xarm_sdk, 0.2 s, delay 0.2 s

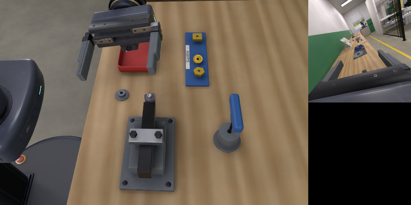R 435 -62 226, -9 -99 -7, -98 10 -18, 110. Base. Camera 516 -365 559, -5 57 -82, 100 0 -6
arm.set_servo_cartesian([434.5, -61.5, 225.9, -110.7, -78.9, -164.6])
arm.set_gripper_position(850)
base.move(0.0, 0.0, 0.0)

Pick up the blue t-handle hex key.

arm.set_servo_cartesian([461.5, -66.4, 222.0, -117.5, -52.4, -162.6])
arm.set_gripper_position(460)
